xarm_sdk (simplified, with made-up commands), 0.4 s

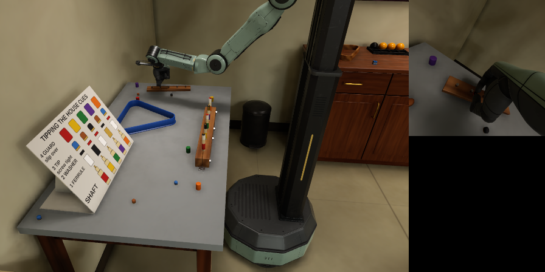R 679 -269 43, 0 -4 -100, -5 -100 4, 0, tips 22 42 129, 25 67 131, 8 53 81, -13 50 72. Base. Camera 250 1323 767, 9 -83 -55, -99 -11 1
arm.set_servo_cartesian([679.4, -269.4, 42.7, 177.8, -0.1, -2.8])
arm.set_gripper_position(0)
arm.move_thumb(22.3, 42.1, 128.6)
arm.move_index(24.6, 67.0, 130.9)
arm.move_middle(8.0, 52.6, 81.1)
arm.move_ring(-13.2, 50.2, 71.8)
base.move(0.0, 0.0, 0.0)

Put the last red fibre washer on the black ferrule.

arm.set_servo_cartesian([641.9, -207.5, 58.4, 178.0, 0.2, 9.7])
arm.move_thumb(22.2, 45.6, 127.1)
arm.move_index(25.7, 63.9, 128.8)
arm.move_middle(8.0, 53.1, 79.6)
arm.move_ring(-13.2, 50.2, 71.0)
